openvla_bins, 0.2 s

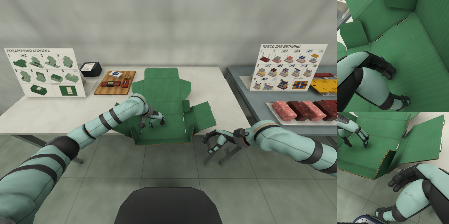R 163 140 466, -66 69 30, -6 -45 89, 44, tips 13 11 104, 18 68 105, 3 68 106. L -64 73 622, -12 67 73, -90 24 -37, 47, tips 13 -11 105, 17 -73 106, 3 -68 106. Base. Head 0 43. Camera 1348, 0 -63 -78

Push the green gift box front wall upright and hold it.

95 116 117 127 149 86 172 128 123 128 128 133 128 128 134 128 128 128 129 128 128 128 150 128 128 128 128 130 128 128 128 128 128 128 128 128 128
